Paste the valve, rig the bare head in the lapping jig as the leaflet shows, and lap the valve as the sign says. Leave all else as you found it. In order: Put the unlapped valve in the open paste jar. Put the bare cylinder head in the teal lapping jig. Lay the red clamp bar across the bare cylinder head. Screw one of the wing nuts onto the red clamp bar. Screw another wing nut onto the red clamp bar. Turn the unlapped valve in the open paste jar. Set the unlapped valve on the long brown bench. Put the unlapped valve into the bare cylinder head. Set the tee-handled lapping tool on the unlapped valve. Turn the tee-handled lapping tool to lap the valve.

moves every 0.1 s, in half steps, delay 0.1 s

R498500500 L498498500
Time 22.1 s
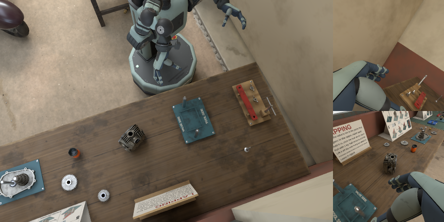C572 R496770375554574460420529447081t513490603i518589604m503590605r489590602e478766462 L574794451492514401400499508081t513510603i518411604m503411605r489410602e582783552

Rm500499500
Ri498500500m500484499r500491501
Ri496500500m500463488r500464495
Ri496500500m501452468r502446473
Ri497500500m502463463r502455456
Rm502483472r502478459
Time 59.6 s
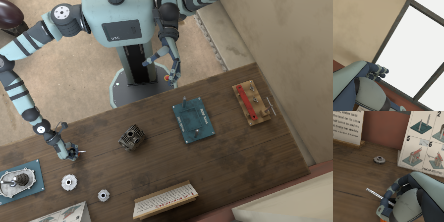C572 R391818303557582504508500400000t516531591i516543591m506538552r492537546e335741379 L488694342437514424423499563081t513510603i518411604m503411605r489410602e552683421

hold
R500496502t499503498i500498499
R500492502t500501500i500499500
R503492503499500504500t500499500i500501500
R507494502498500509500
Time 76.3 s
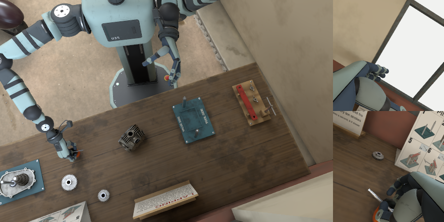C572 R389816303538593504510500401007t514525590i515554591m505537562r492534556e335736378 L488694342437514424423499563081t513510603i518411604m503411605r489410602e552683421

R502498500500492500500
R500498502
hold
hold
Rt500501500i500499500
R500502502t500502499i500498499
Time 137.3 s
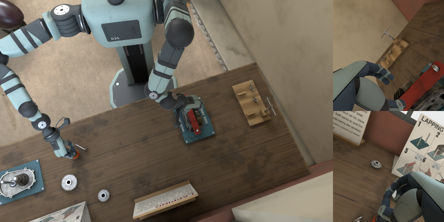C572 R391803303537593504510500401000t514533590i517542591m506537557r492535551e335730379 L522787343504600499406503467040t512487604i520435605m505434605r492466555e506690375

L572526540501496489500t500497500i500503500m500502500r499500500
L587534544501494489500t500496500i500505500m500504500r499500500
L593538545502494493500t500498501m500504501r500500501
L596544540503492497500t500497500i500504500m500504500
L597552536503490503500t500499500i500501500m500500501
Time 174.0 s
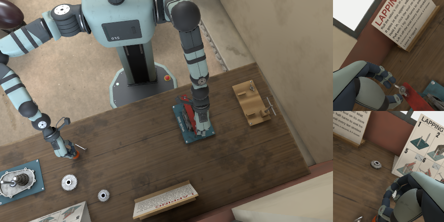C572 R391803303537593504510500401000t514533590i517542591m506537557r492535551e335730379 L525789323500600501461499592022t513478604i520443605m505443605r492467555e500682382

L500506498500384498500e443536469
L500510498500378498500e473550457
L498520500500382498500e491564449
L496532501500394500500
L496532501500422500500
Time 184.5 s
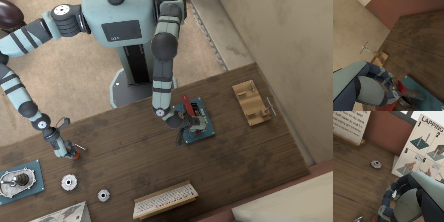C572 R391803303537593504510500401000t514533590i517542591m506537557r492535551e335730379 L524796322500600500401500484012t513471605i520446606m506447606r492466556e493700368

Lt506460472i496524488m498523486
L503500503500506500500t506462473m500520488
L505500503500534500500t506462474i496525488m502513493r500500498
L506500501498562500500r500500498
L506500499498576500500r500500498
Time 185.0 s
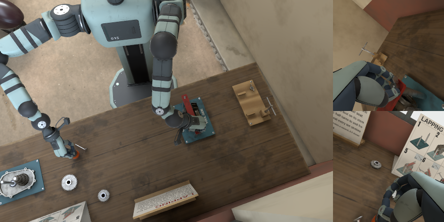C572 R391803303537593504510500401000t514533590i517542591m506537557r492535551e335730379 L524796323500600501400501493003t515467604i522448605m504455603r492466552e493699369

L506500499500578502500
L506500499500580502500t501462473i496527487m500509494r500500498
L503500497500580502500
L503500497500580500500t498462473m500506496r500500498
L503500497499580502500
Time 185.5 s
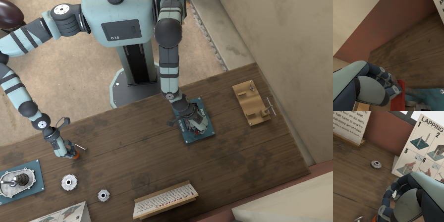C572 R391803303537593504510500401000t514533590i517542591m506537557r492535551e335730379 L525796324501600500418500558002t520467603i519447605m504460601r492466550e498690375

L501500498499580502500t496462473m500505497r500499499
L501500496500580502500t495463474i497526488m500504498r500499499
L499500496500580502500
L499500496500580502500t494463474i497527487m500502499r500499499
L497500497500582502500
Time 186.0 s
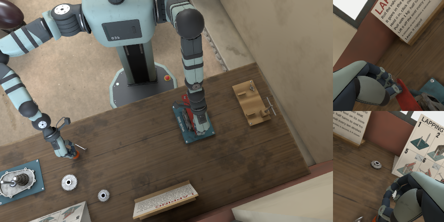C572 R392803303537593504510500401000t514533590i517542591m506537557r492535551e335730379 L526796323501600500474500597001t521467603i519446606m505460601r492465548e515686380

L495500497500582500500t492462473i497526488m500501499
L496500499499582502500
L496500499500578502500
L496500499500560500500m500499501r499499500
L494500501500540500500i499527487m500498502
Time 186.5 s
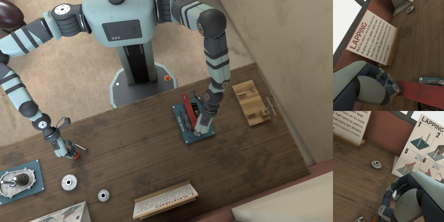C572 R392803303537593504510500401000t514533590i517542591m506537557r492535551e335730379 L527796323500600500541500591000t523466603i516446606m505462600r492465547e531691382

L499498502500488500500
hold
hold
hold
hold
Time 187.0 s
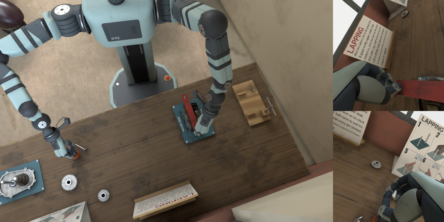C572 R391803303537593504510500401000t514533590i517542591m506537557r492535551e335730379 L527796323500600499543500590000t524465603i518445606m505461602r491464547e531691382

L500500502500500500500
hold
hold
hold
L500500502500500500500
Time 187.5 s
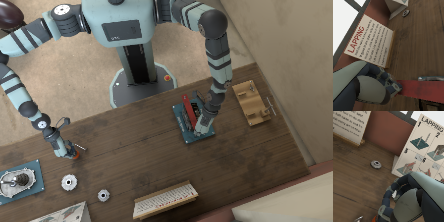C572 R391803303537593504510500401000t514533590i517542591m506537557r492535551e335730379 L527796323500600499542501591000t524465603i518445606m505460602r491464547e531691382

hold
hold
hold
Lt493468480i498524490
Lt495488495i500509498
Lt499500500i499500500
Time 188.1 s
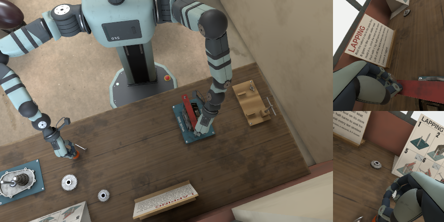C572 R391803303537593504510500401000t514533590i517542591m506537557r492535551e335730379 L527796323500600498541501591000t525466603i520445606m505460602r491464547e531691382

Lt498500500i499499500m500499500
Lt498500500i499499500
Lt498500500i500499500m500498500
Lt498502499i500497500m500497500
Lt495508500i501493499m500490501r500501502
Lt491513500i502490499m500486502r501502505
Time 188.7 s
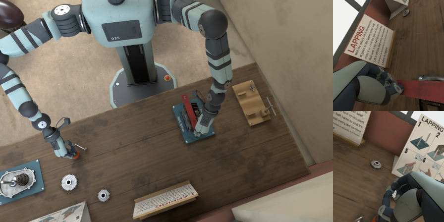C572 R391803303537593504510500401000t514533590i517542591m506537557r492535551e335730379 L527796323500600499542501591005t525468603i518443606m505458602r491464547e531691382

Lt490511501i502491499m500487502r501502506
L500498502t493506501i502494500m500492502r500501505
Lt496501501i501501500m500496501r500500504
Li500504501
Li500505500
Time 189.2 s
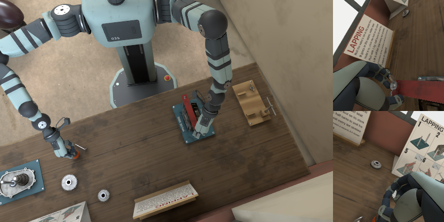C572 R391803303537593504510500401000t514533590i517542591m506537557r492535551e335730379 L527796323500600499542501591029t514480604i520433605m505443605r491466554e531691382

Li500501500
Lt499494499i500503500m500502500
Lt500487497i499506499m500505499r500500498
Lt500488497
Li500506499m500504499r500500498
L496490501500504500500r500500498
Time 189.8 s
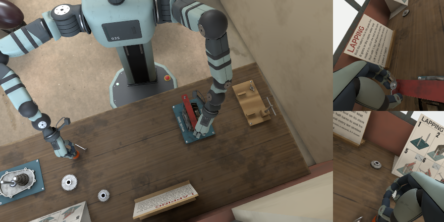C572 R391803303537593504510500401000t514533590i517542591m506537557r492535551e335730379 L527796323500600499542501591021t514476604i519438605m505446604r492466554e531691382

L494480499502506500500t499492498r500500498
L493466498t499493498i500504499r500500498
L494452499t498494499i500503500m500499501r500500498
L497456503t497497500m500497501r500500498
L501468504t497501500m500496501r500500498
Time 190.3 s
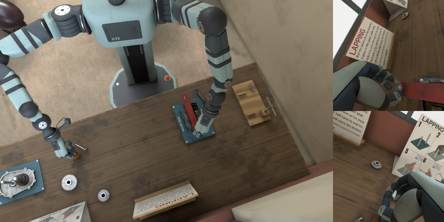C572 R391803303537593504510500401000t514533590i517542591m506537557r492535551e334730379 L526790322501600500544500590015t514472603i519441605m505448604r492466551e529686385

Lt499508501i501501500m500495501r500500505
Lr500501505
hold
Lr500500502
hold
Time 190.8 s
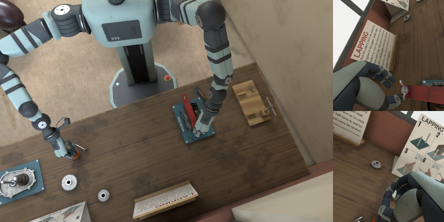C572 R391803302537593504510500401000t514533590i517542591m506537557r492535551e335730379 L526787322501600500544500590024t513478604i520442605m505442605r492466554e529685386

hold
L499498502
hold
L499500502
hold
